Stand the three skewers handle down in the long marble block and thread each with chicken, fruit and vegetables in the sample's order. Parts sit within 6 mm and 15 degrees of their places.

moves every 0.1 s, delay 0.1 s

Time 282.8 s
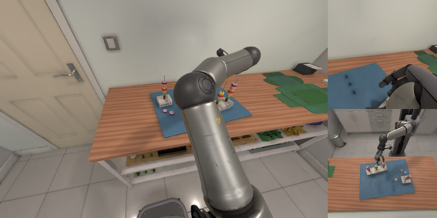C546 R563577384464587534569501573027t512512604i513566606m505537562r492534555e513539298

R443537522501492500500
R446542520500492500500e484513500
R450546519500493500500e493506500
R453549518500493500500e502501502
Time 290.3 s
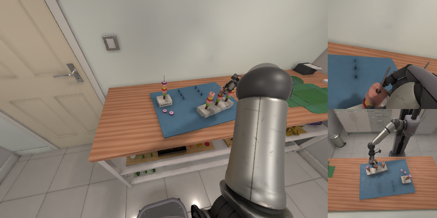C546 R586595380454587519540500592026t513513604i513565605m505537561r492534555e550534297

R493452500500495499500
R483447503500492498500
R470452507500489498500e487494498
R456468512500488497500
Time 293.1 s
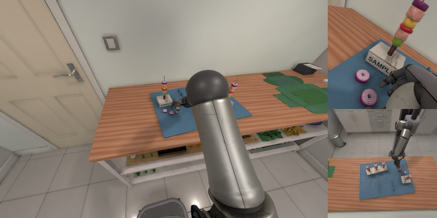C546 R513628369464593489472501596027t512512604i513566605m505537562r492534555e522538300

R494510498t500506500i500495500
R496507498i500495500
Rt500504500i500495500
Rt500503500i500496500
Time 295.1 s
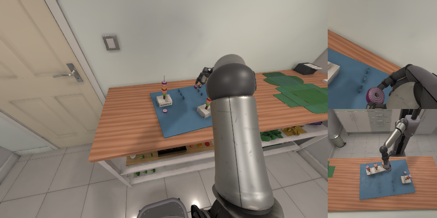C546 R552587385462593501504501600015t513520604i513558605m505537556r492534550e534532298

R556460488500510499500
R557464486e529497496
R557472487500502500500
R555482490
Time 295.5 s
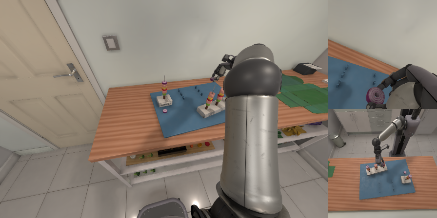C546 R574574381463593504513501599015t513520604i513558605m505537556r492534550e544531296

R545494494
R534502497
R519504498
hold
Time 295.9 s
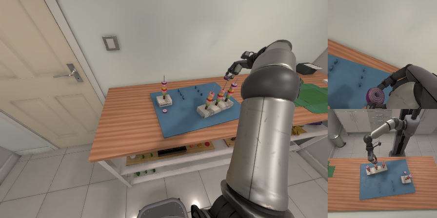C546 R585574380463593504513501599015t513520604i513558605m505537556r492534550e554535297

hold
hold
R499503499t501507499i500493499r500501499
R499506499501501500500t502511498i501488497m500500499
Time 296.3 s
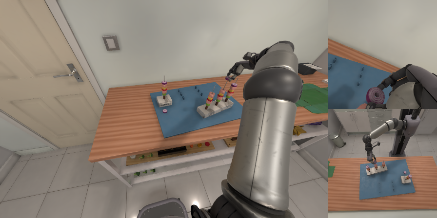C546 R586575380463593504513501599014t513521604i513558605m505537556r492535550e554535297

R499508498t502513497i502486496m500500498r500501498
R498507498t501514497i502486496
R498506499m500501498
R499506499r500501499
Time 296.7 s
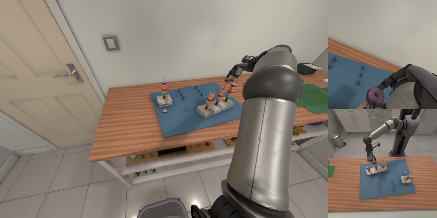C546 R585578379463593505513500599013t513521604i513557605m505537554r492535548e554535296

R499506500
R500507499
R499507499t501517495i502483495
R499509499t501520494i503481494
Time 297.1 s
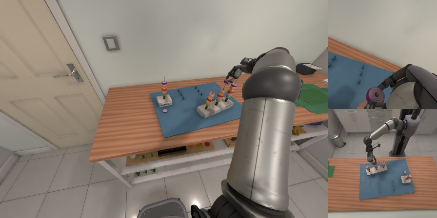C546 R585580380463593505513500599013t513522604i513557605m505538553r492536547e554535297

R499513499t502522492i504478492
R499518499t502525491i504475491
R500523500t502527489i503473488e499507505
R500526500t503528489i501471487
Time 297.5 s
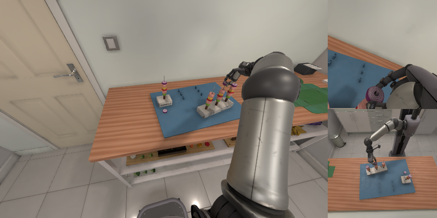C546 R585585380463593505513500599011t511524604i518556605m505538553r492536547e554536298

R499525500
R499520499t507527489
R499514499
Rt504522492i503478492
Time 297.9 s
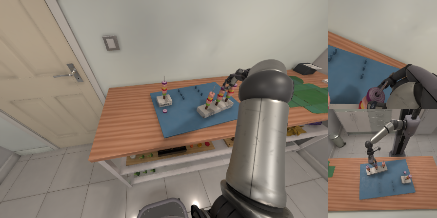C546 R585591380463593505513500599012t514523604i513556605m505538553r492536547e554537299

Rt499508498i501492498
Rt497499500i501501500
R500502499t497498500i501502500
Rt498497500i501503500
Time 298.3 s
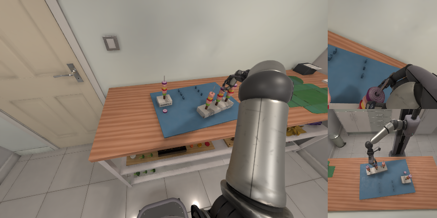C546 R585591380463593505513500599016t513520604i513559605m505538553r492536547e554537299

Rt498497500i500503500
R499500499t499493500i500507500m500499504r500499503
Rt500495500i500505500m500500505r500498505
Ri500502500m500500505r500498506
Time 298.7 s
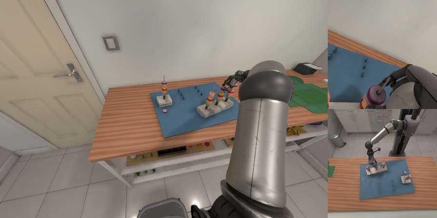C546 R585592380463593505513500599025t512514604i513565605m505537557r492535551e554537299

R499493499t501497500i500502500m500500505
R499482499m500499504r500499503
R494467501500499500500m500499503r500500502
R487455504500498501500
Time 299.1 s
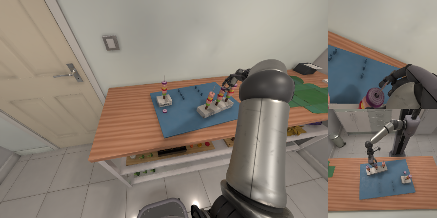C546 R585586380463593505513500599027t513512604i513566605m505537561r492534555e553536298

R473455508500496503500m500500501
R457467513500495505500e484498501
R444486516500495505500
R437504517500495505500
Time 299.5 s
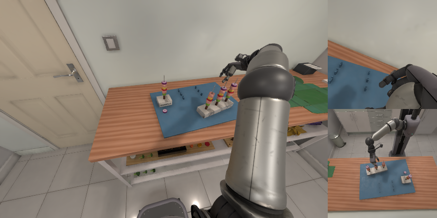C546 R570576385458591503508501600027t513512604i513566605m505537562r492534555e549535298

R435517515500495506500
R436525510500494506500
R438531504500494506500e471501503
R439535499500494506500
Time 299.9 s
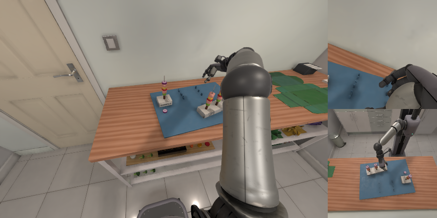C546 R551583388452588500502501600027t513512604i513566605m505537562r492534555e540535299

R441538494500495505500
R444541489500495505500
R447543484500495505500
R449545481500494506500e484502500
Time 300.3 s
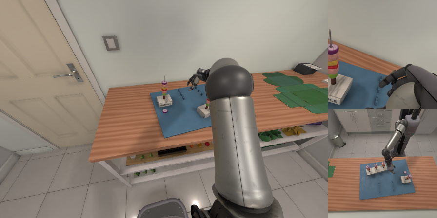C546 R530599385446584497495501600027t513512604i513566605m505537562r492534555e532535299

R451546479500494506500e486505502
R452547478500494505500e488508504
R453547479500495505500e491510505
R456546480500495505500e492514508
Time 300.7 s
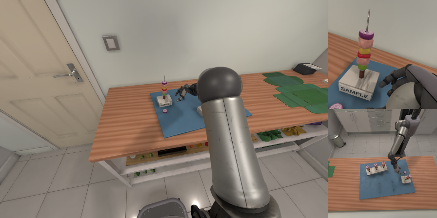C546 R516613379442581493489500599027t513512604i513566605m505537562r492534555e527537300

R463540484500496504500
R472532488
R481522493
hold
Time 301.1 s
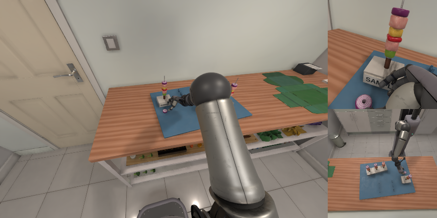C546 R505625374439579491485500599027t513512604i513566605m505537562r492534555e525541303

hold
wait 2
R498503498
R496507497
R493511497
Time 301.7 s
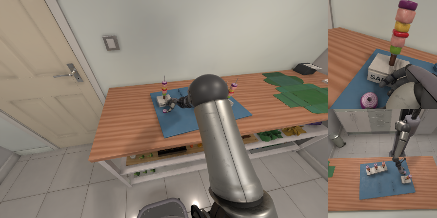C546 R504627374439579491485500599027t513512604i513566605m505537562r492534555e525542303

R493511498t500504500i500496500
R494509498500500501500t500505500
R496506499t500505500i500495500
R497503499t500504500i500496500
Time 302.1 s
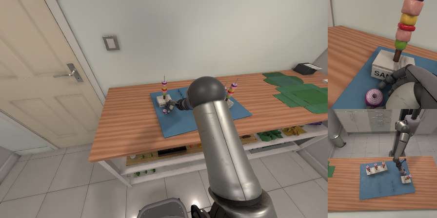C546 R502631373439579491485500599021t513516604i513563605m505537562r492534555e525544304

R498501499t500504500i500496500
Rt500504500i500496500
R500498499t499504500i499496500
R501489499t499500500i499500500
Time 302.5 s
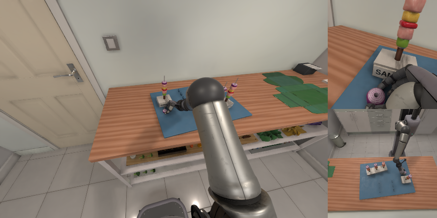C546 R501631374439578491485500599017t513519605i513559605m505537562r492534555e525545305

R504477499t500505499i501496499
R513461499t501509498i501491498m500500497r500500497e501478487
R523451498t501505499i501495499e504473484
R534447497500501500500t500505499i500495499
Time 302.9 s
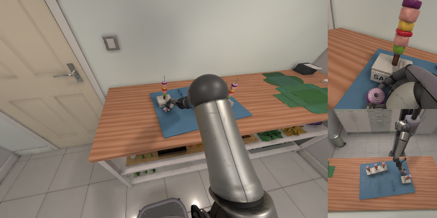C546 R504623373439578491485500599015t513520604i513558605m505537560r492534554e525538301

R542448496500504500500m500500497r500500498
R548451496500510500500r500500498
R551453495500516500500m500500497r500500498
R552454495500519500500e506474476
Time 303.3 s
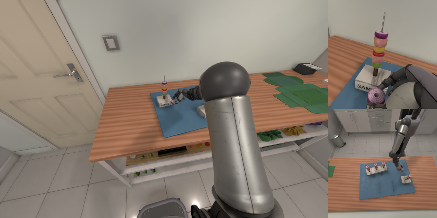C546 R518606373438578495492500600015t513520604i513558605m505537557r492534551e530528294

R552455495500520499500
R551455495500521499500r500501499
R551455495500520500500t501506499i501494499
R553456495500515500500t501505499i501495499
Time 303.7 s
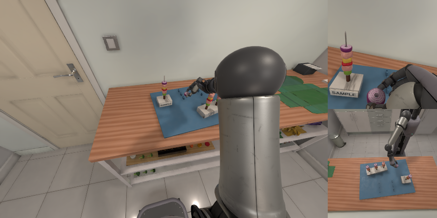C546 R539589372439579512519500598015t513520604i513558605m505537556r492535550e531521286

R554459496t500505499e514494492
R555466497
R553474498
R545484497
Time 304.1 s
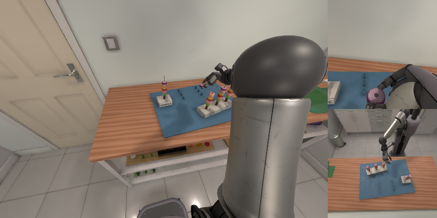C546 R557577371440579516526500597015t513520604i513558605m505537556r492535549e538519284

R534491497500501500500
R519496498
R508498499
hold
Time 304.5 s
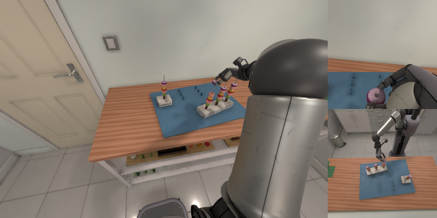C546 R566575371440578516527500596015t513520604i513558605m505537556r492535549e543520285

hold
hold
R499503499t501509498i501491498
R499506499500500499500t501513497i501487497m500501499r500501499
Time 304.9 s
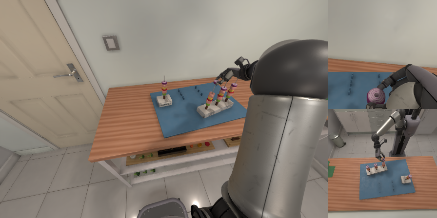C546 R567575371440579517527500596015t513520604i513558605m505537556r492535549e544520285

R499508499t501514497m500501498r500501498
R499507499i502487497
R499506499m500500498
R499506499
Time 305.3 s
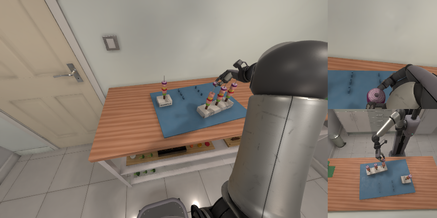C546 R567578371441579516527500596014t513521604i513557605m505538554r492536548e544521285

R499506499
R499507499e499503504
R499508500t501516495i502484495
R499509500t501520494i502481493
